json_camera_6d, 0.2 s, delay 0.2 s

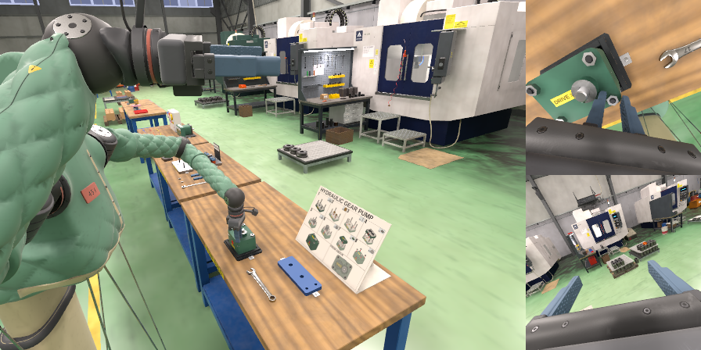R -3 -152 388, 98 -5 18, 18 47 -86, 110. L -112 290 1360, 5 92 39, -21 39 -90, 25. Base. Camera 881, -5 -92 -38
{"right": {"position": [-0.003, -0.152, 0.388], "rotation": [0.042, -0.882, -0.469, 0.181, 0.469, -0.865], "gripper": 0.110}, "left": {"position": [-0.112, 0.290, 1.360], "rotation": [0.977, 0.036, -0.212, -0.209, 0.388, -0.898], "gripper": 0.025}, "base": [0.000, 0.000, 0.000]}

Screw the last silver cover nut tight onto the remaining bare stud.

{"right": {"position": [-0.003, -0.152, 0.388], "rotation": [0.042, -0.882, -0.469, 0.181, 0.469, -0.865], "gripper": 0.110}, "left": {"position": [-0.111, 0.290, 1.360], "rotation": [0.744, -0.288, 0.602, 0.666, 0.260, -0.699], "gripper": 0.025}, "base": [0.000, 0.000, 0.000]}
